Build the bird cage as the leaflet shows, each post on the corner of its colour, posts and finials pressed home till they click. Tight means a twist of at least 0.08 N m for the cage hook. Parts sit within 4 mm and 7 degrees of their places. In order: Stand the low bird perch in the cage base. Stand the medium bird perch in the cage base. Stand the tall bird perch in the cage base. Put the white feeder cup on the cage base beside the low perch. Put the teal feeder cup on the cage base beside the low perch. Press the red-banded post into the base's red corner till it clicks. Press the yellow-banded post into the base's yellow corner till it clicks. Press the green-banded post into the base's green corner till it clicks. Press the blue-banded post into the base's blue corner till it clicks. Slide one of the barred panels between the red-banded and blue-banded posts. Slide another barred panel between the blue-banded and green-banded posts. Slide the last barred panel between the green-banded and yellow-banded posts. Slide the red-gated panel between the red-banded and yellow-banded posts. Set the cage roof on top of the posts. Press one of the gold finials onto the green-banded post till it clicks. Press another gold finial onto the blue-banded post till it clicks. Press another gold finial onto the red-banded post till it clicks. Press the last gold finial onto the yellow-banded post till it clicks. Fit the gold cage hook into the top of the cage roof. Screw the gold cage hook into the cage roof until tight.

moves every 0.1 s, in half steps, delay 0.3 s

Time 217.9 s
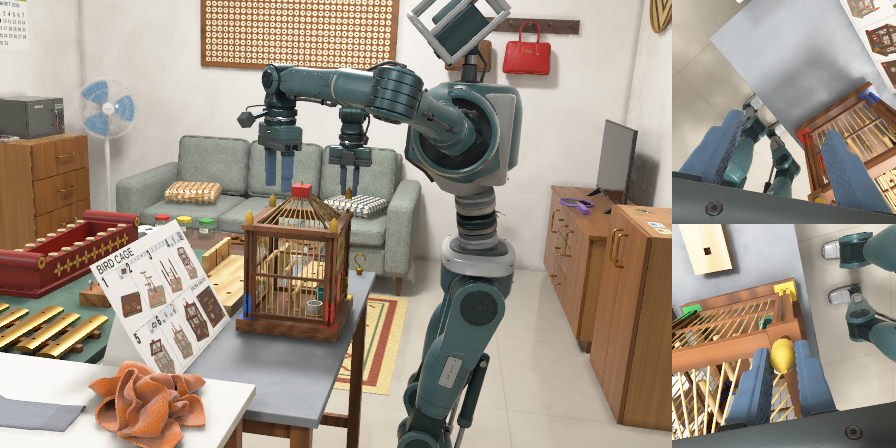C514 R512593694500600501598501481019e528533766 L473571590500600500450500587064e524518536

hold
hold
R498506502
R500510502
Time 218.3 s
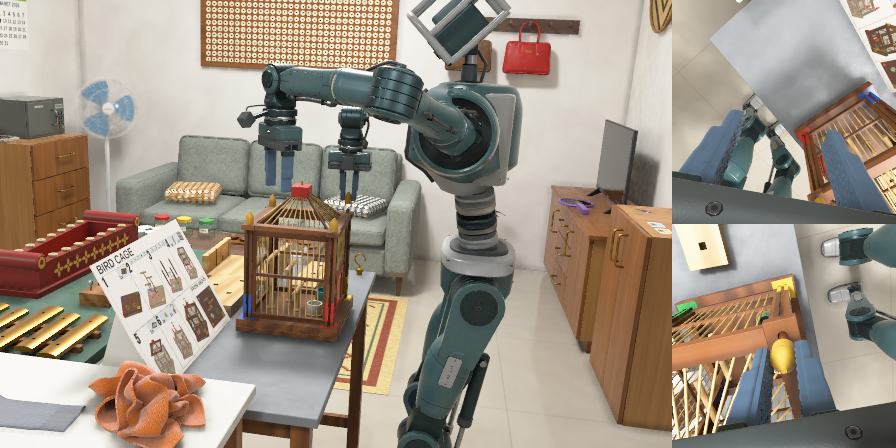C514 R512596693500600501598501481019e528534766 L473571590500600500450500587064e524518536

R500512502
R500512502
R500512502
R500512500
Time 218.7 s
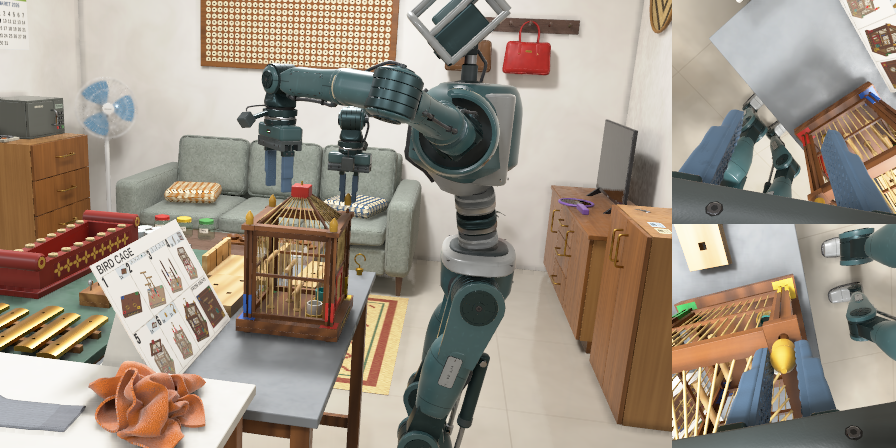C514 R512598694499600501598501481019e528535766 L473571590500600500450500587064e524518535

R500510500
R500510498e497498496
R500510500
R500512502
